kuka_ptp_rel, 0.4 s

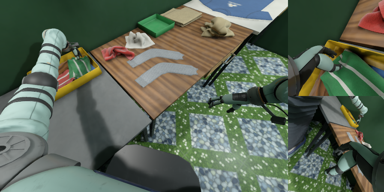R joints 42 79 -38 116 123 -67 -28, 426 -240 842, 0 -1 -100, 15 99 -1, 61, tips 13 3 105, 18 77 106, 4 77 105. L joints 56 53 1 37 57 -78 30, 616 606 821, -10 -7 -99, -84 -53 12, 39, tips 14 -31 104, 18 -83 106, 4 -83 105. Torso joints 185. Base. Head 14 49. Camera 169 20 1286, 48 16 -86, 24 -97 -5

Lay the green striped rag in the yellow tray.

R: GRIP(61.4)
L: PTP_REL {A1 -0.12, A2 -0.71, A3 -0.37, A4 -1.68, A5 -0.75, A6 2.41, A7 -1.23}
L: GRIP(39.2)
